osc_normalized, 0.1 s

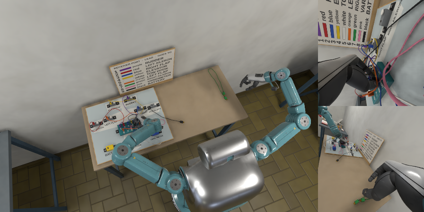R 474 -389 242, -4 31 -95, 75 64 18, 15, tips 15 26 124, 15 68 126, 7 44 74. L 534 339 61, 1 60 -80, -99 -8 -7, 4, tips 13 -33 124, 16 -58 126, 7 -45 63. Base. Camera 23 322 1356, 41 -12 -90, -33 -95 -2

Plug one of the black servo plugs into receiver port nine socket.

[0.000, 0.000, 0.000, 0.000, 0.000, 0.000, 0.69, 0.000, 0.000, 0.000, 0.000, 0.000, 0.000, 0.000, 0.000, 0.000, -0.003, 0.005, -0.006, -0.013, -0.003, 0.042, 1.00, 0.006, -0.006, -0.006, 0.006, 0.006, -0.006, 0.000, 0.000, 0.000, 0.000, 0.000, 0.000]
